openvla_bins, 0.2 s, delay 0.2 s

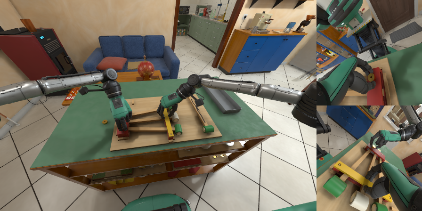R 44 53 556, -7 71 70, -99 5 -16, 18, tips 15 31 124, 24 63 125, 6 64 125, -10 43 56, -22 42 51. L -169 91 494, -1 73 68, -48 -60 64, 24, tips 16 -27 125, 24 -65 126, 7 -66 126, -10 -43 56, -22 -42 51. Base. Head -8 37. Camera 485, 2 -71 -71

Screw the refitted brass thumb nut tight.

128 128 128 128 128 128 9 128 128 128 128 128 128 128 128 128 128 128 128 128 128 128 128 129 128 130 67 67 97 127 128 128 127 128 128 128 128 128 128 129 132 129 129 130 128 128 128 128 128
